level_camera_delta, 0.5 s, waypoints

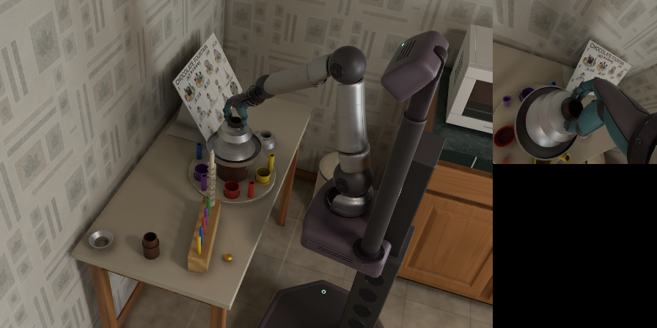R 38 1151 1487, 0 100 1, -68 -1 73, 49, tips 14 13 124, 23 78 125, 6 78 125, -10 42 56, -22 42 51. Base. Camera 1398, 4 67 74, 100 -7 0

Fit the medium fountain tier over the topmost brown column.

R500501500500500500520t500488500i500514500m500514500r500499504l500498503
